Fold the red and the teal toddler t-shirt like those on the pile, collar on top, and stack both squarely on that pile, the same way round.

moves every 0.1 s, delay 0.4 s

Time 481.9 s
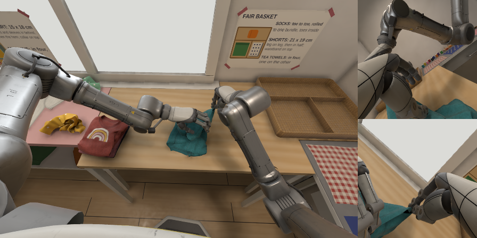C552 R541626368492597521477478595000t519552632i528557636m505543629r488550631e582633270 L522637343560580493421560512056t513485634i525413635m506413636r488413631e405560334 E509552

Rt504533479
Rt504533479
Rt504533479 L500500499
Rt504533479 L500503499500500501500
Rt504533479 L500507500499500502500
Rt504533479 L500510501498500502500
Rt504533479 L499512501498500503500
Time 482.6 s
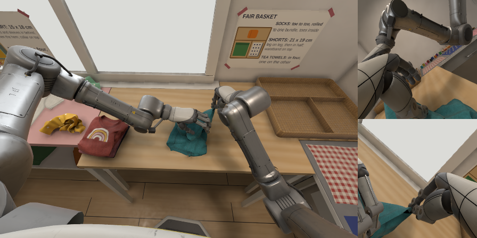C552 R541626368492597521477478595000t519552632i528557636m505543629r488550631e582633270 L522637343560580493421560513056t513485634i525413635m506413636r488413631e406559334 E509552

Rt504533479 L499512501498500503500
R500499499t504533479 L499512501499500503500
Rt504533479 L500511500499500502500
Rt504533479 L499510500
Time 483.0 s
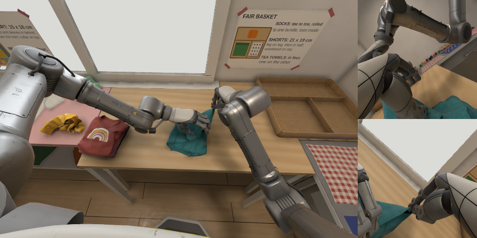C552 R541626368492597521477478595000t519552632i528557636m505543629r488550631e582633270 L522640344558581491420559512056t513485634i525413635m506413636r488413631e408560335 E509552

Rt504533479 L499510499
Rt504533479 L500509499
Rt504533479 L500508499t500500501
Rt504533479 L500506499t500501501
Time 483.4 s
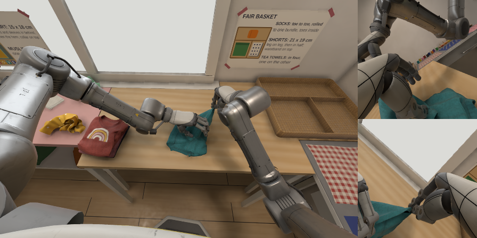C552 R541626368492597521477478595000t519552632i528557636m505543629r488550631e582633270 L521646344555583489418556510056t513485634i525413635m506413636r488413631e411561336 E509552

Rt504533479 L500504499
Rt504533479 Lt499504500
Rt504533479
Rt504533479 Lt499506500
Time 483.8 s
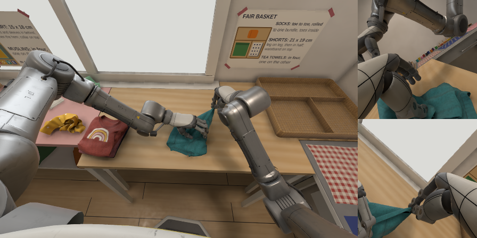C552 R541626368492597521477478595000t519552632i528557636m505543629r488550631e582633270 L521650344555583489418556510054t513483634i525413635m506413636r488413631e412564336 E509552

Rt504533479
Rt504533479 Lt499506500
Rt504533479 Lt500503500i500501500m500502499r500501500
Rt504533479 L499500499t500497500i500505500m500505499r500504500
Rt504533479 L498500500t501496500m500505500r500505500
Rt504533479 L497500500i500505500m500505500r500505500
Rt504533479 L498500499t500498500i500504500m500504500r500505500
